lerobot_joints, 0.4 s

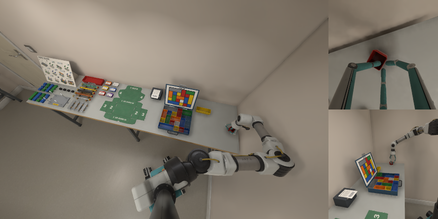R joints 88 120 -116 82 -92 57 51, 118 -773 889, 1 -15 -99, -6 99 -15, 17, tips 0 -15 199, 13 7 200, -13 8 199. Torso joints 469. Base. Head -25 60. Camera 32 -42 1977, 45 -21 -87, -43 -90 -1
{"j1.pos": 88.4, "j2.pos": 120.0, "j3.pos": -116.1, "j4.pos": 81.8, "j5.pos": -92.4, "j6.pos": 57.0, "j7.pos": 50.5, "grip.pos": 10, "thumb_x.pos": 0.0, "thumb_y.pos": -15.0, "thumb_z.pos": 199.2, "index_x.pos": 12.8, "index_y.pos": 7.5, "index_z.pos": 199.6, "middle_x.pos": -13.1, "middle_y.pos": 8.1, "middle_z.pos": 199.2, "t1.pos": 469.2, "forward.pos": 0.0, "left.pos": 0.0, "turn_left.pos": 0.0, "pan.pos": -25.3, "tilt.pos": 60.3}

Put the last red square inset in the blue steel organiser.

{"j1.pos": 88.4, "j2.pos": 120.0, "j3.pos": -116.2, "j4.pos": 81.8, "j5.pos": -92.4, "j6.pos": 57.0, "j7.pos": 50.5, "grip.pos": 4, "thumb_x.pos": 0.0, "thumb_y.pos": -9.9, "thumb_z.pos": 199.2, "index_x.pos": 6.7, "index_y.pos": 3.9, "index_z.pos": 199.7, "middle_x.pos": -8.5, "middle_y.pos": 5.5, "middle_z.pos": 199.2, "t1.pos": 469.2, "forward.pos": 0.1, "left.pos": -0.1, "turn_left.pos": 0.0, "pan.pos": -25.3, "tilt.pos": 60.3}
